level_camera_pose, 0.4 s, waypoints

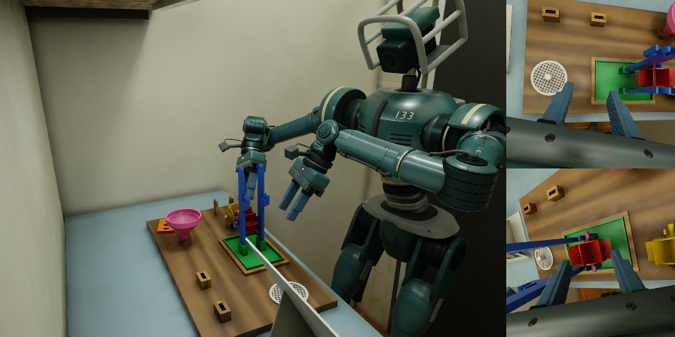R -21 422 996, -13 85 -51, -39 43 81, 53. L 84 392 837, -48 87 -9, -26 -5 96, 46. Base. Camera 588, 0 32 95, 100 0 0
R495605499487585449461543581053 L521598459452587491474495596046 B500500500

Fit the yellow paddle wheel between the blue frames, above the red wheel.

R479607509492585448441538572068 L523597483451587498469484594046
